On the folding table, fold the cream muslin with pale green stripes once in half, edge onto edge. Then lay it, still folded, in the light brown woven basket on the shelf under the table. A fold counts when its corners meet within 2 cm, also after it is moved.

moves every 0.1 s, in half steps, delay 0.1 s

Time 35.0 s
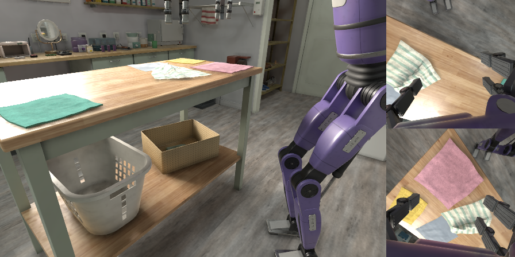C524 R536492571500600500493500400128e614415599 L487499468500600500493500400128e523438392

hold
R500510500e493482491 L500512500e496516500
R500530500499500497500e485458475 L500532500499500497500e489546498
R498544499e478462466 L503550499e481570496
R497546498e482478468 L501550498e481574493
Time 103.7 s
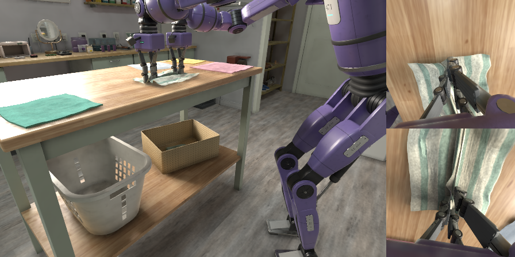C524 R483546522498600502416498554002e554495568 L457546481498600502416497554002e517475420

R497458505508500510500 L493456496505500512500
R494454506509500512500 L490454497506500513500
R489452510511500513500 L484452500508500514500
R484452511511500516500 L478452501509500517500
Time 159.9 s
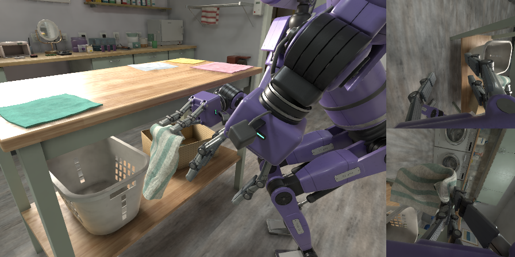C524 R484565396424519437485402489000e567602494 L511562333459589523423453543075e596456350

hold
hold
hold
hold
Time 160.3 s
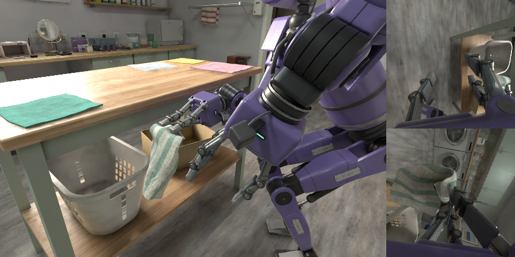C524 R484565396424519437485402489000e567602494 L511562334460589523423454543075e596456350

L500500500
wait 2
R499508509501502503500
R498520520501506503500
R497534537499510502500
R495548555499514502500e550522529
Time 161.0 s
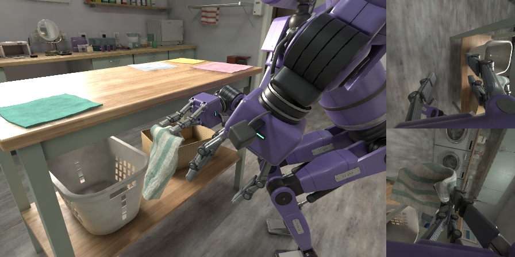C524 R483568399422518440486402489000e572604496 L511562333460589523423454543075e596456350

R493562570498520503500e563526535
R492570577498522503500e577526531
R493572579498522503500e581522524
R493570579499522506500
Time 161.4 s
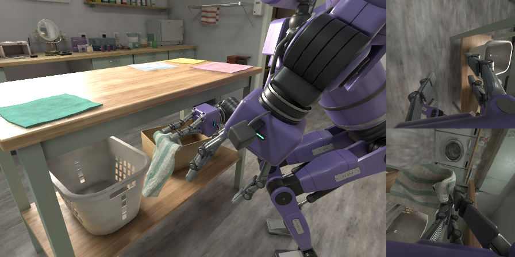C524 R482580413415516450486401492000e583608502 L511562333460589523423454543075e596456350

R493568582500522504500
R495562588498522503500
R496552593498524503500e573502502
R496544597500524504500
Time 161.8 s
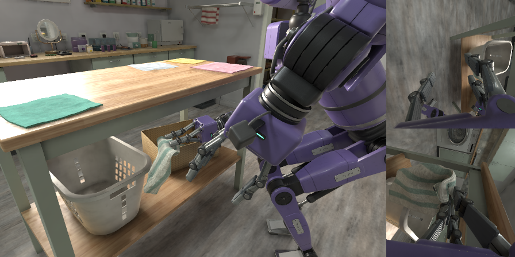C524 R481596434407513466488401495000e604611505 L511562333460589523423454543075e596456350

R496530602500524504500
R498520606500522504500e557494494
R500510607500522504500e547494500
R501504608500522504500e540494498
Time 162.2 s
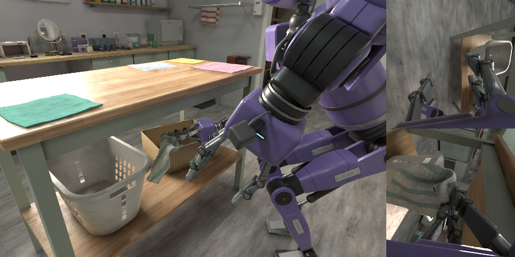C524 R480602457402510482491400497000e616610505 L511562333460589523423453543075e596456350

R501502608500522504500e536494494
R500500609500522504500e531494491
R500500607500522504500e526494487
R500500607500522504500e520494486
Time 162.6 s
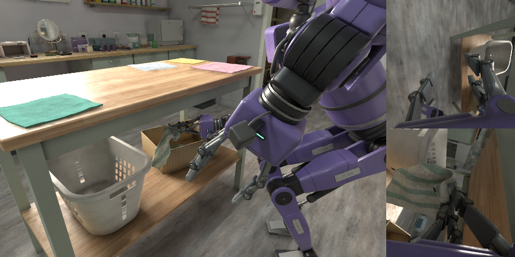C524 R480603482400507498494400499000e623609506 L511562333460589523423454543075e596456350

R501502608500524504500e516496484
R501502608500524504500e511496481
R501502608500522504500
R501500608500522504500
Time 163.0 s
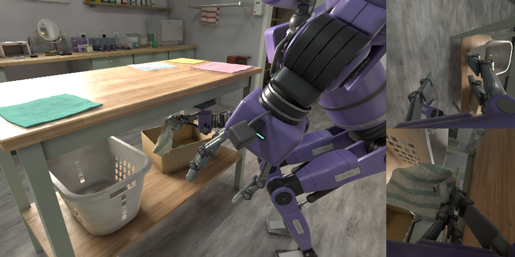C524 R481603506401504515496400500000e626608504 L511562333460589523423454543075e596456350

R500504609501522503500
R497508607499524502500e483504490
R494514605497524498500e473506498
R492520604494526494500e467506504
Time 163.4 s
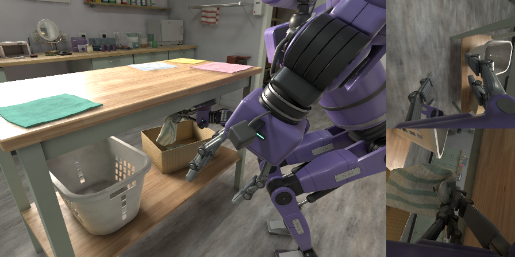C524 R480605530405502531498400501000e622609503 L511562333460589523423454543075e596456350

R487526601491526492500e458508512
R483534599488528488500e449508519
R480540597488528486500e442508524
R478544596487528483500e435506524
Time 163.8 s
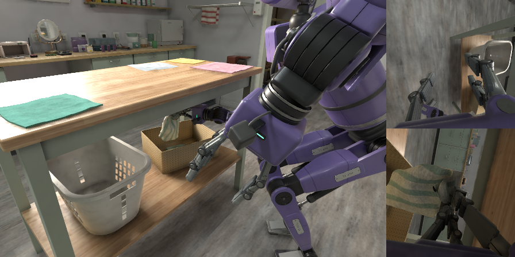C524 R477611553413511549492401509000e612611508 L511562333459589523423453543075e596456350

R477548593485528482500e429504526
R476546592485528482500e424500527
R476546592483528481500e419496527
R477546593483528481500e415492526
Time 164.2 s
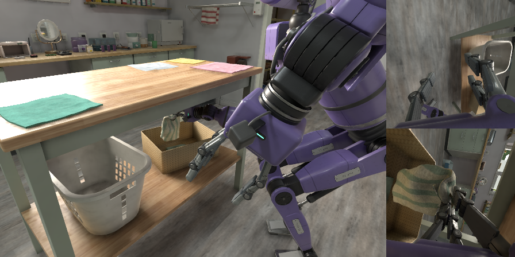C524 R472621574428528563482404522000e596611514 L511562334460589523423454543075e596456350

R478546592485528482500e413486530
R478544585485526482500e413482533
R481536572489522484500e424480530
R487528557491518488500
